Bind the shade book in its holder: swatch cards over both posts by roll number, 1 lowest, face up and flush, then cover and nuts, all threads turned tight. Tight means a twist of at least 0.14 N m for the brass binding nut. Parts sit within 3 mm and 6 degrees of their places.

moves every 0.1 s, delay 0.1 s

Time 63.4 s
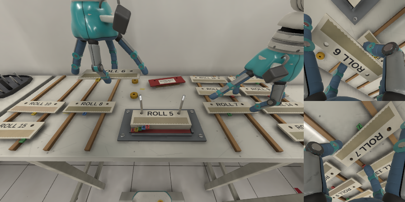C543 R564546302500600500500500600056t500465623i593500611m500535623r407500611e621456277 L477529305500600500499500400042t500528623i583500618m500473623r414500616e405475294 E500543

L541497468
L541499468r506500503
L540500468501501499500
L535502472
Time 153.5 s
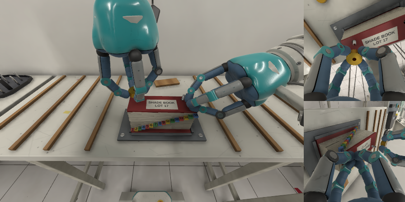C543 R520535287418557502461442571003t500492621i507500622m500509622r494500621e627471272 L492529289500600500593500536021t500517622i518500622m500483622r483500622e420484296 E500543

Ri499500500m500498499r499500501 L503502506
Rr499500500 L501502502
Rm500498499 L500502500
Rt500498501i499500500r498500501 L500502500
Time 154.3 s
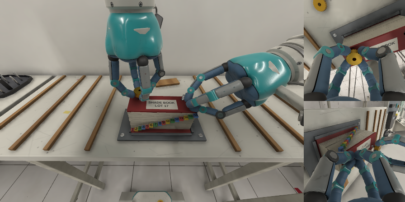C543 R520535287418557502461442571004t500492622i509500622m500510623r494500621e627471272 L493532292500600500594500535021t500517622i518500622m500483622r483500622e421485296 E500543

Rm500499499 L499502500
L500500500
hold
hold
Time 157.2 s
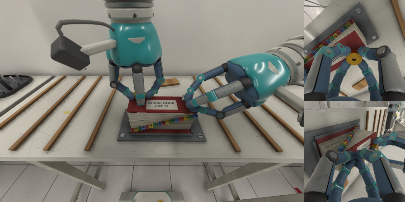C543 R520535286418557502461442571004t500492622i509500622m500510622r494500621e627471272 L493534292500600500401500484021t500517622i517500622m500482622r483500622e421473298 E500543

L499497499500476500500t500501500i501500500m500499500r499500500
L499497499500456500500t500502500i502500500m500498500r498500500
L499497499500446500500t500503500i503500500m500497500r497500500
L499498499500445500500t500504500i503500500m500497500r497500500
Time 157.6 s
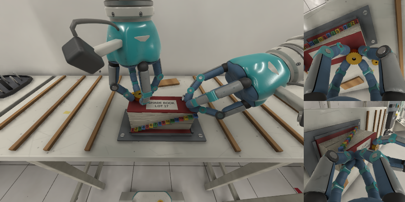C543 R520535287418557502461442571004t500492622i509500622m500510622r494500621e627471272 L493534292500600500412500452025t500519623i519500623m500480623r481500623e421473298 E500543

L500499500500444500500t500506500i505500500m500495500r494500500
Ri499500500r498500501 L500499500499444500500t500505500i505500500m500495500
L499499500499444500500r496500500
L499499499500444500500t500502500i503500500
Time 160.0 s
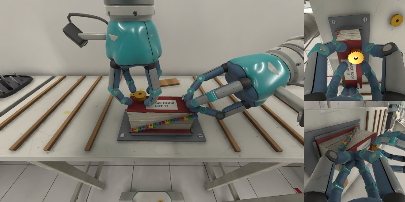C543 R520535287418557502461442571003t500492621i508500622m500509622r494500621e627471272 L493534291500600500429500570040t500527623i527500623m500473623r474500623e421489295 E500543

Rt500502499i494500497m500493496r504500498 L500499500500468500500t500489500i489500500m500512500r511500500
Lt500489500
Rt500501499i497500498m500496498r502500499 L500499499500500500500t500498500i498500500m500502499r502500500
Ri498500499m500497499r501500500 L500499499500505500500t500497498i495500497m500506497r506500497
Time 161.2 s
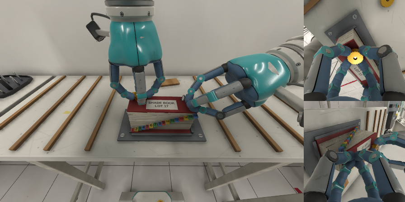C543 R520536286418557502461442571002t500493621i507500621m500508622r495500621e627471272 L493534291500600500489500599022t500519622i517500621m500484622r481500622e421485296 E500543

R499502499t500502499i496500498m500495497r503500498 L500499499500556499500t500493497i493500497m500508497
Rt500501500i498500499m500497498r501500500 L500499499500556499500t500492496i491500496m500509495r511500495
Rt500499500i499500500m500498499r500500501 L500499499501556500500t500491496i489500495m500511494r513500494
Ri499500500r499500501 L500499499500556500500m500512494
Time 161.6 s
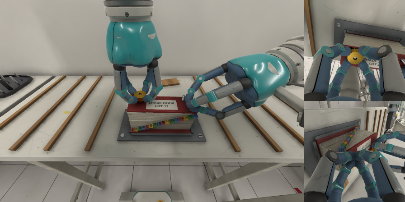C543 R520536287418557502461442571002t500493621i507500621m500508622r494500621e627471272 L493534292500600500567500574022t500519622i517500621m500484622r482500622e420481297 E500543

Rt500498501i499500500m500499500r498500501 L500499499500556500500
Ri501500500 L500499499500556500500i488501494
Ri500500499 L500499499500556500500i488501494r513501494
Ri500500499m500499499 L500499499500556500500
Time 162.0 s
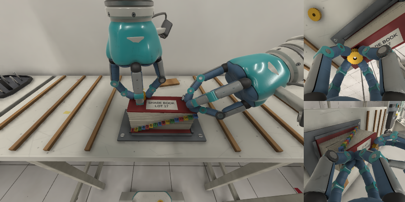C543 R520536287418557502461442571004t500492621i508500622m500510623r494500621e627471272 L493534292500600500600500501021t500518622i517500621m500484621r482500622e421477297 E500543

Rt500498501i500500501r497500501 L500499498500556499500
L500499498500556500500
Rt500499500i498500499m500497498r499500500 L500499498500555500500
Rm500497499 L500499498500556500500
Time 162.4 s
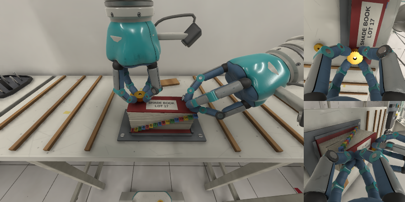C543 R520536287418557502461442571004t500492621i509500623m500510622r494500621e627471272 L493534292500600500568500426021t500518622i517500621m500484622r482500622e421474298 E500543

Rt500499501i498500499 L500499498500556500500
Rt500502499i494500497m500493497r503500498 L500499498500556500500
Rt500505498i490500495m500489494r507500496 L500499498500556500500
Rt500504498i492500495m500491495r506500497 L500499498500556500500
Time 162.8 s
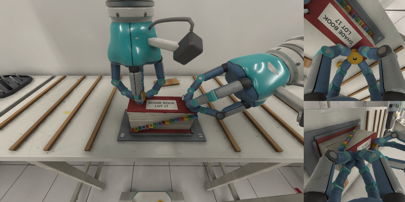C543 R520536287418557502461442571003t500492621i508500622m500509622r494500621e627471272 L493534292500600500491500400021t500518622i517500621m500483622r482500622e421472298 E500543

Rt500503499i494500497m500493496r505500498 L499499498500556500500
Rt500502499i496500498m500495497r503500499 L499499498500556500500
Rt500501500i497500499m500496498r501500500 L499499498501556500500
Rt500499500i498500499m500497499r500500499 L499499499501552500500
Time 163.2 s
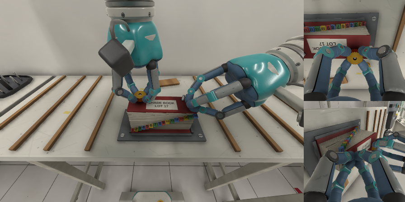C543 R520536287418557502461442571002t500493621i507500622m500508622r495500621e627471272 L493534292500600500420500440021t500518622i516500621m500483622r482500622e422470298 E500543

Ri499500499m500498499r499500500 L499499499500532500500
Rt500499501i500500499m500499499r498500501 L500499499500512500500
Ri499500499m500498499r499500501 Lt500493497i491501496m501511495r511501495
Rt500502499i494500497m500493496r503500498 Lt500494497i492501497m501509496r510501496
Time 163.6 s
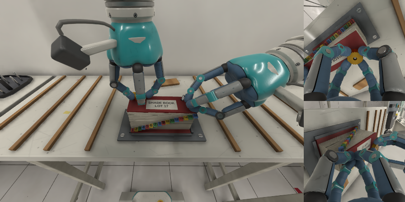C543 R520536287418557502461442571003t500492621i508500622m500509622r494500621e627471272 L493534292500600500401500485021t500518622i516500621m500483622r482500622e422469298 E500543

Ri495500498m500494497r503500499 Lt500496498i495501498m500506498r506501497
Rt500501500i497500499m500496498r501500500 L499498499t500499499i498500499m500502499r502500499
L499498499500497500500t500501500i501500500m500499500r499500500
L500498500500477500500t500502500i502500500m500498500r499500500
Rt500499500i498500499m500497499r499500500 L500498500500456500500t500503500i503500500m500497500r498500500
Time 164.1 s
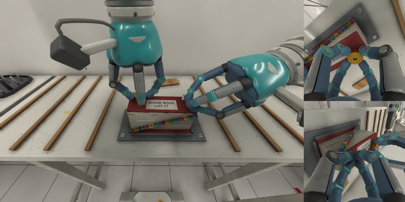C543 R520536287418557502461442571003t500492622i508500622m500509622r494500621e627471272 L493534291500600500402500479025t500520622i518500621m500482622r480500623e422468298 E500543

Ri499500499m500498499 L499498500499447500500t500504500i504500500m500496500r497500500
Rm500499500r498500501 L499498500499445500500t500504500i506500501m500494500r495500500
Rt500498501i501500500 L500499500500444500500t500504500i506500501
Rt500501500i497500499m500496498r501500500 L500500500500444500500t500503501m500496501
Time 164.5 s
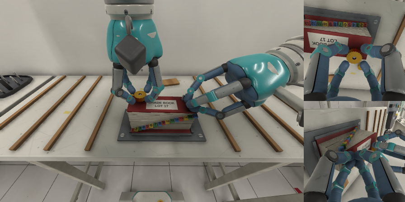C543 R520536287418557502461442571004t500492621i508500622m500509623r494500621e627471272 L493534292500600500446500416034t500524622i522500622m500477622r476500623e421470298 E500543

Ri495500498m500494497r502500499 L499499500500444500500i503500501
L499498500500444500500
Ri498500499m500496498r501500500 L499499499500444500500m500499500
Rt500499500i499500499m500498498r499500500 L499499499500444500500
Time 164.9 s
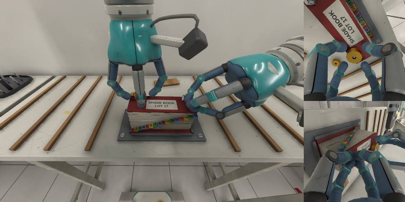C543 R520536287418557502461442571003t500492621i507500622m500509622r494500621e627471272 L493534292500600500526500403039t500527623i526500623m500474623r474500623e421472298 E500543

Rt500499501m500499499r499500501 L500499499500444500500
Ri500500501r498500501 L500499499500444500500
Rt500500501i498500499m500496498r501500500 L500499499500445500500
Rr500500499 L499499499500444500500
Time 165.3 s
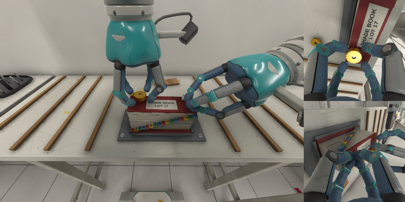C543 R520536287418557502461442571003t500492622i509500622m500509622r494500621e627471273 L493534292500600500589500455040t500527623i526500623m500474623r474500623e421475298 E500543

Rt500499500i498500499m500498499r499500500 L499499499500445500500
Ri499500500r498500501 L500499499500445499500
Rt500498501i499500500m500499500 L500499499500444500500
Ri500500499 L500499499500444500500
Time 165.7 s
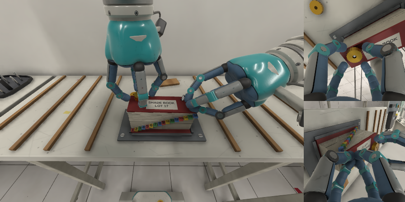C543 R520536287418557502461442571003t500492621i508500622m500509622r494500621e627471272 L493534291500600500594500535040t500527623i526500623m500474623r474500623e420478297 E500543

L500499500500444500500
L500499500499444500500
Ri500500501r498500501 L500499499500445500500
Rm500499500 L500499499500445500500
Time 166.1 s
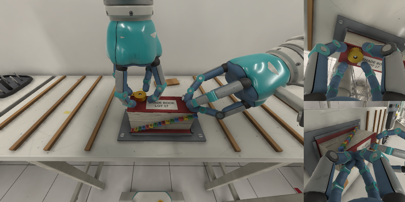C543 R520536287418557502461442571004t500492622i509500622m500510623r494500621e627471273 L493534291500600500546500589040t500527623i526500623m500474623r474500623e420481297 E500543

Rr497500501 L500499499500444500500
Rt500498501 L501499500500444500500
L501499500500444500500
L500499500500445500500
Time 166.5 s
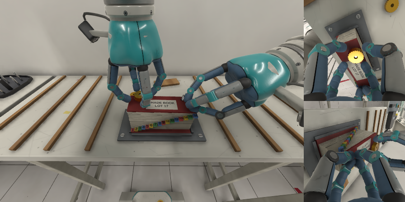C543 R520535287418557502461442571004t500492622i509500623m500510623r494500621e627471272 L493534291500600500455500589040t500527623i526500623m500474623r474500623e421485296 E500543

L500499500500445500500
L500499499499448500500t500496500i496500500m500504500r503500500
L500499499500469500500t500488500i488500500m500511500r511500500
Lm500511500
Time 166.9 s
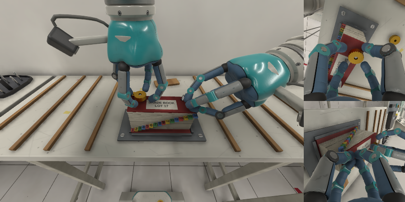C543 R520535287418557502461442571004t500492622i509500623m500510623r494500621e627471272 L493534291500600500406500534035t500524623i524500623m500475623r475500623e421490295 E500543

Rm500500499 Lt500497499i496500499m500504499r504500499
L500499499500504500500t500495496i493500496m500507496r508500496
L500499499500524500500t500491495i490500494m500511494r513500493
L500499499500545500500m500510495
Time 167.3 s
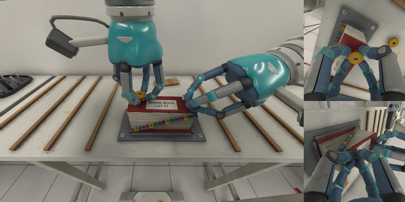C543 R520535287418557502461442571004t500492622i509500623m500510623r494500621e627471272 L493534291500600500407500537022t500519623i516500622m500483622r480500623e421490294 E500543

L500499499500554500500t500494497i494500497m500506497r510500495
L500499499500555500500t500493497m500506497
L500499499500556500500t500492496i492500496m500508496r511500495
L500498499500556500500t500491495i490500495m500509495r513500494
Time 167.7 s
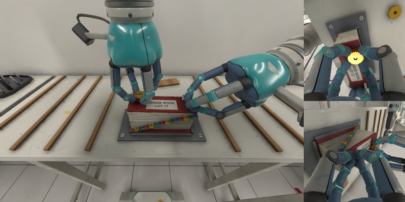C543 R520535287418557502461442571005t500492622i509500623m500510622r494500621e627471272 L493534291500600500461500592022t500519623i516500622m500483621r481500622e421486296 E500543

L500498499500556500500t500490495i489500494m500510495
L500499499500556500500
L500498498500556500500i490501495r514501494
L500498498500556500500i490501495r513501493
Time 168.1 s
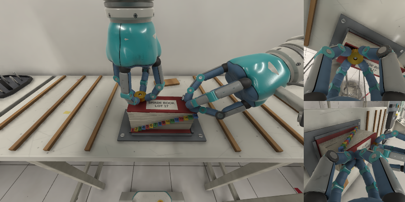C543 R520535286418557502461442571005t500492622i509500623m500510622r494500621e627471272 L493534292500600500533500594021t500518622i516500621m500484621r481500622e421481297 E500543

L500499498500557500500
L500498498499556500500
L500498498499556500500
L500499498500555500500i489501495r512501495
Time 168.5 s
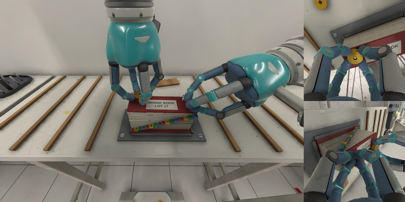C543 R520535286418557502461442571005t500492622i509500623m500510622r494500621e627471272 L493534292500600500596500529021t500518622i517500621m500484621r482500621e421478297 E500543

L500498498500556500500i489501495r512501495
L500498498500556500500i489501495r512501495
L500499498500556500500i489501495r513501494
L500499498500556500500i489501495r513501494
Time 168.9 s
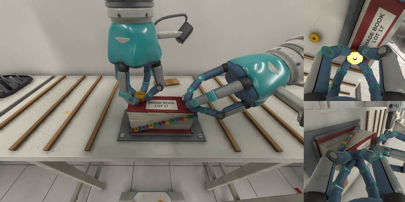C543 R520535286418557502461442571005t500492622i509500623m500510622r494500621e627471272 L493534292500600501591500458021t500518622i517500622m500483621r482500622e421475298 E500543

L500498498500556500500i489501495r513501494
L499498498500556500500i489502495r513502494
L499499498500556500500i489502495r513502494
L500499498500555500500i489502495r513502494
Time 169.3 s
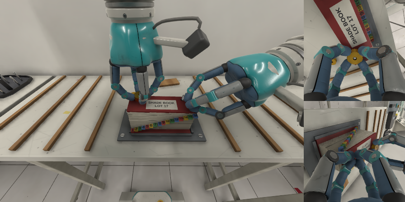C543 R520535287418557502461442571005t500492622i509500623m500510622r494500621e627471272 L493534292500600501530500405021t500518622i517500622m500483621r482500622e421472298 E500543

L499498498500556501500i489502495r513502494
L499498498500556501500i489502495r513502494
L500499498500556500500i489502495r513502493
L499499499500556500500i489502495r513502493
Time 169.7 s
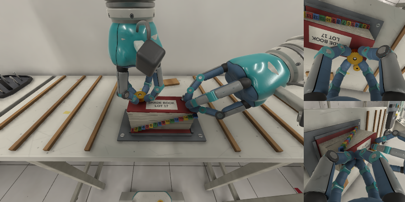C543 R520535287418557502461442571005t500492622i509500623m500510622r494500621e627471272 L493534292500600500450500413021t500518622i516500622m500483621r482500622e422470298 E500543

L499498499500556500500i490502495r514502493
L500498499500552500500t500493497i492502497m501508497r511502495
L500499499500532500500t500494497i494502497m501506497r510502495
L500499499500512500500i495502498m501505498r509502496
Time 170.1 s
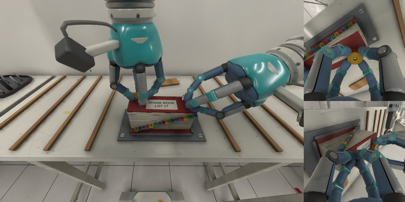C543 R520535287418557502461442571005t500492622i509500623m500510622r494500621e627471272 L493534291500600500401500483022t500518622i516500622m500483622r481500622e422468298 E500543

Li494502497r509502496
Li494502498r510502496
Lt500495498i495501498r508501496
L500498499t500498499i498501499m500502499r504501498
L500497499500498500500t500501500i501500500m500499500r499500500
L500497500500481500500t500502500i502500500m500498500r498500500
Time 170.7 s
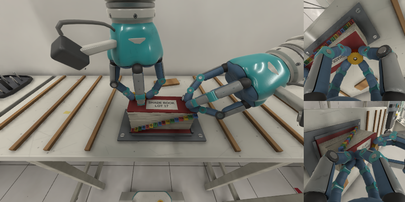C543 R520535287418557502461442571005t500492622i509500623m500510622r494500621e627471272 L493534291500600500401500488023t500518622i516500622m500482622r480500622e422468298 E500543

L499498500500459500500t500503500i503500500m500497500r497500500
L499499500500447500500t500504500i504500500m500496500r497500500
L499499500500445500500t500504500i506500500m500495500r496500500
L500499500500445500500t500504501i506500501m500495501r497500501
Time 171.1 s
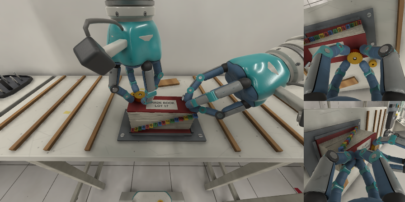C543 R520536287418557502461442571005t500492622i509500623m500510622r494500621e627471273 L493534292500600500419500441029t500522622i519500622m500479622r477500622e422469298 E500543

L500499500500444500500i505500501m500496501
L499499500500444500500m500497501r498500501
L499499500500444500500t500501500
L499499499500444500500
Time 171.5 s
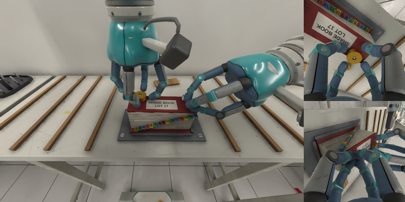C543 R520535287418557502461442571005t500492622i509500623m500510622r494500621e627471272 L493534292500600500479500402037t500526623i525500623m500475623r474500623e421471298 E500543

L500499499500445500500
L500499499500444500500i501500500
L499499499500445500500
L499499499500444500500
